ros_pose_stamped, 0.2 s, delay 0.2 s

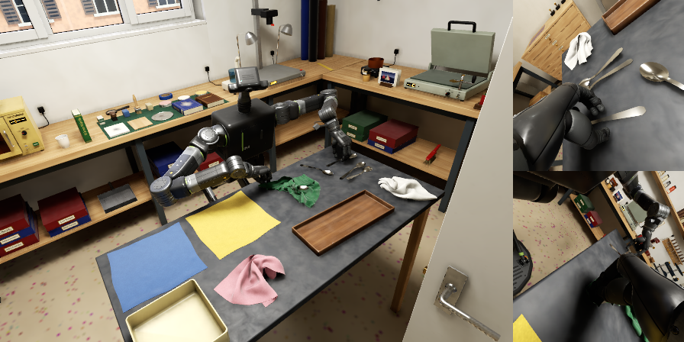R 327 -102 15, 17 26 -95, -30 93 21, 0, tips 13 49 124, 23 43 123, 6 52 128, -10 43 56, -22 42 51. L 403 311 27, 0 0 -100, -100 -5 0, 30, tips 15 -24 124, 24 -69 125, 6 -69 126, -10 -40 66, -22 -39 59. Base. Camera 1252 -754 823, -70 46 -54, 59 80 -8
right_pose: {position: {x: 0.3273, y: -0.1021, z: 0.0148}, orientation: {x: -0.138, y: 0.977, z: 0.120, w: 0.106}}
right_gripper: {position: 0.0000}
right_thumb: {thumb_x: 0.0135, thumb_y: 0.0489, thumb_z: 0.1236}
right_index: {index_x: 0.0228, index_y: 0.0427, index_z: 0.1230}
right_middle: {middle_x: 0.0063, middle_y: 0.0518, middle_z: 0.1279}
right_ring: {ring_x: -0.0097, ring_y: 0.0426, ring_z: 0.0556}
right_little: {little_x: -0.0217, little_y: 0.0417, little_z: 0.0508}
left_pose: {position: {x: 0.4031, y: 0.3114, z: 0.0266}, orientation: {x: 0.725, y: -0.689, z: 0.000, w: 0.000}}
left_gripper: {position: 0.0297}
left_thumb: {thumb_x: 0.0150, thumb_y: -0.0243, thumb_z: 0.1243}
left_index: {index_x: 0.0235, index_y: -0.0691, index_z: 0.1254}
left_middle: {middle_x: 0.0065, middle_y: -0.0690, middle_z: 0.1256}
left_ring: {ring_x: -0.0098, ring_y: -0.0399, ring_z: 0.0659}
left_little: {little_x: -0.0217, little_y: -0.0395, little_z: 0.0590}
base: {forward: 0.0000, left: 0.0000, turn_left: 0.000}

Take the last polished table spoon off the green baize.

right_pose: {position: {x: 0.3263, y: -0.1026, z: 0.0083}, orientation: {x: -0.139, y: 0.978, z: 0.119, w: 0.103}}
right_thumb: {thumb_x: 0.0202, thumb_y: 0.0855, thumb_z: 0.1019}
right_index: {index_x: 0.0167, index_y: 0.0297, index_z: 0.1159}
right_middle: {middle_x: 0.0035, middle_y: 0.0284, middle_z: 0.1124}
right_ring: {ring_x: -0.0107, ring_y: 0.0424, ring_z: 0.0558}
right_little: {little_x: -0.0210, little_y: 0.0416, little_z: 0.0510}
left_pose: {position: {x: 0.4053, y: 0.2946, z: 0.0539}, orientation: {x: 0.706, y: -0.708, z: 0.000, w: 0.001}}
left_gripper: {position: 0.0301}
left_thumb: {thumb_x: 0.0147, thumb_y: -0.0240, thumb_z: 0.1242}
left_index: {index_x: 0.0240, index_y: -0.0693, index_z: 0.1258}
left_middle: {middle_x: 0.0060, middle_y: -0.0683, middle_z: 0.1255}
left_ring: {ring_x: -0.0098, ring_y: -0.0394, ring_z: 0.0654}
left_little: {little_x: -0.0216, little_y: -0.0395, little_z: 0.0591}
base: {forward: -0.0001, left: 0.0000, turn_left: 0.000}
